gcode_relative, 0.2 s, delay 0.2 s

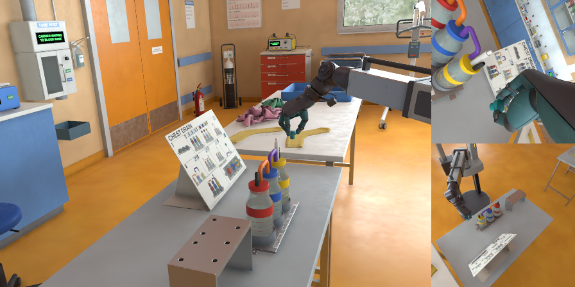R 760 -247 1007, 20 -24 -95, 79 61 2, 18, tips 15 29 122, 24 62 123, 6 62 123, -8 29 64, -17 31 56. Base. Camera 228 927 1374, 57 -77 -30, -82 -58 -6

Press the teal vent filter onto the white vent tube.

G91 G1 X-0.9 Y41.0 Z14.1 A0.2 B-0.1 C1.6 S3.2
